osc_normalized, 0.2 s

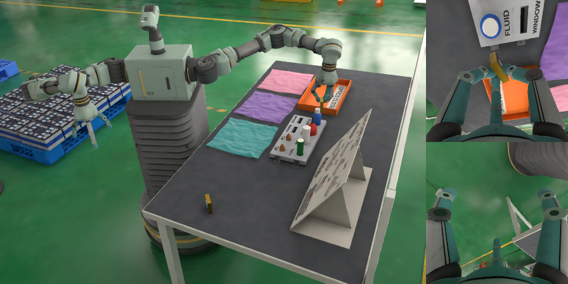R 407 -196 166, 0 0 -100, 0 100 0, 142, tips 0 -82 147, 71 41 147, -71 41 147. L 14 734 114, -1 -7 -100, 5 -100 7, 8, tips 0 18 147, 6 -7 144, -7 -7 143. Base. Camera 1560 570 990, -79 -19 -58, -17 98 -9

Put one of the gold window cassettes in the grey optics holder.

[0.000, 0.000, 0.000, 0.000, 0.000, 0.000, -1.00, 0.000, 0.000, 0.000, 0.000, 0.000, 0.000, 0.000, 0.000, 0.000, -0.014, -0.177, -0.006, 0.010, 0.001, -0.137, 1.00, 0.000, 0.000, 0.000, 0.000, 0.000, 0.000, 0.000, 0.000, 0.000, 0.000, 0.000, 0.000]
